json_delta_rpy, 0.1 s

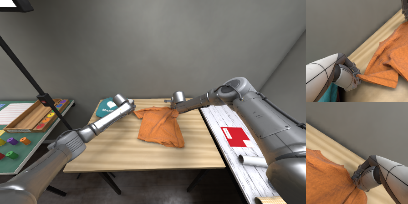R 822 -191 26, 2 -1 -100, 99 -14 2, 0, tips 19 52 131, 26 60 136, 6 55 134, -11 53 132. L 793 152 29, 2 0 -100, -98 18 -2, 0, tips 18 -48 132, 25 -61 136, 6 -56 134, -11 -55 131. Base. Camera 143 -2 675, 76 -2 -65, -3 -100 0

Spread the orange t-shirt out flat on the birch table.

{"left": {"grip": 0.08, "thumb": {"thumb_x": -0.2, "thumb_y": 3.3, "thumb_z": 0.2}, "index": {"index_x": 0.4, "index_y": -1.7, "index_z": 0.0}, "ring": {"ring_x": 0.0, "ring_y": -1.4, "ring_z": 0.0}}}
